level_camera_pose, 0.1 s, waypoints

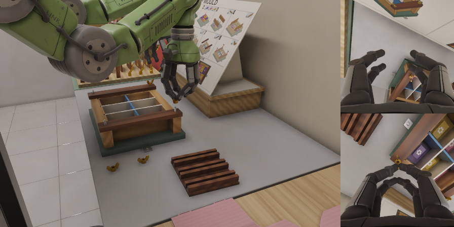R 26 286 683, -2 100 -7, -89 1 45, 0, tips 18 -3 146, 18 9 146, -18 4 145, -18 -6 145. L -42 272 964, 0 100 0, 70 0 -71, 54, tips 19 35 146, 18 -35 146, -18 -35 147, -18 35 146. Base. Camera 407, 0 45 89, 100 1 0
R507572421498600493411501545000t500500500i500500500m500500500r500500500 L489568491500600500570500429054t500500500i500500500m500500500r500500500 B500500500

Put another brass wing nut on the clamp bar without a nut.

R506575420496599490411501545000t501521488i501468481m500471482r500528482 L489568491501600500570500428055m500499500
